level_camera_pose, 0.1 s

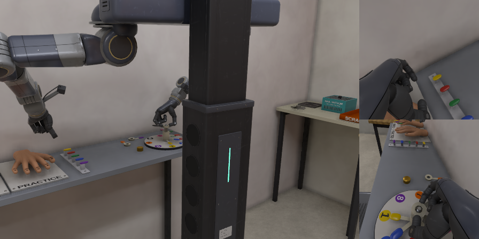R -58 417 1424, 11 88 -46, -98 0 -22, 14, tips 17 26 107, 18 66 108, 6 44 65, -10 42 57, -21 41 52. L -466 377 1162, 29 94 19, 54 0 -84, 25, tips 16 -19 106, 16 -75 108, 6 -43 74, -10 -40 66, -21 -40 59. Base. Camera 1213, 0 26 97, 100 -1 0
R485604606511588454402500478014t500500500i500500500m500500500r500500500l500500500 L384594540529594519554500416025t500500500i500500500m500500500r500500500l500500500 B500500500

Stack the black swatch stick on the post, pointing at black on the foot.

R485607606511588454402500478000t500502498i500495498 Lt500501500
